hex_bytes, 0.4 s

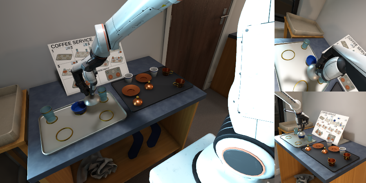R -229 415 529, 1 100 0, -90 1 44, 2, tips 22 54 176, 33 77 177, 9 79 178, -15 61 79, -31 60 72. Base. Camera 1348, -1 62 78, 100 2 0

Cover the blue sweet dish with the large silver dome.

965ABB868800800800FFF800800800800800800800800800800800800800800800800800800
